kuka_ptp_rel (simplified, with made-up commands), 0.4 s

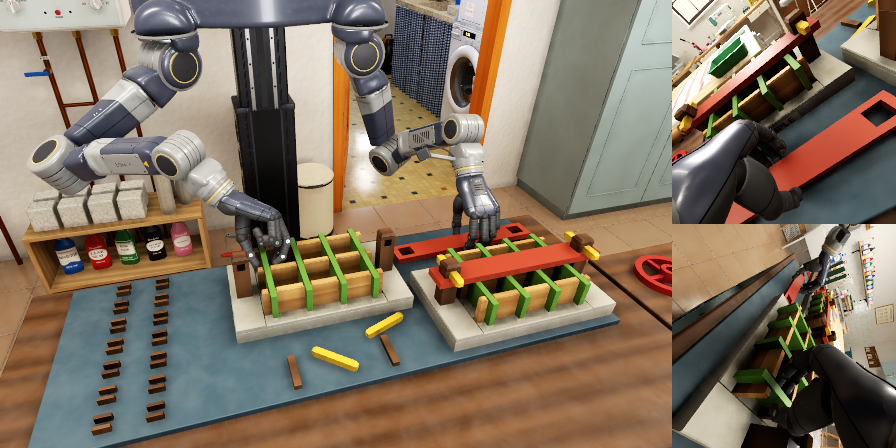R joints 58 59 -88 111 69 -56 -51, 461 -87 89, 47 2 -88, 0 100 3, 19, tips 15 30 125, 24 64 126, 7 64 126, -10 40 66, -21 39 59. L joints 87 22 -63 111 33 -84 -11, 430 347 33, 0 -5 -100, -100 -1 0, 38, tips 16 -20 124, 21 -73 125, 4 -73 125, -13 -73 121, -28 -70 109. Torso joints 579. Base. Camera 1119 -144 596, -80 23 -55, 28 96 1

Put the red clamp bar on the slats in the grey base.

R: PTP_REL {A1 -1.19, A2 8.53, A3 10.05, A4 2.84, A5 6.10, A6 -6.27, A7 9.16}
R: GRIP(19.0)
L: PTP_REL {A1 -8.86, A2 11.37, A3 6.12, A4 5.18, A5 6.00, A6 -9.01, A7 12.34}
L: GRIP(23.5)
SET_torso({t1 -1.6})
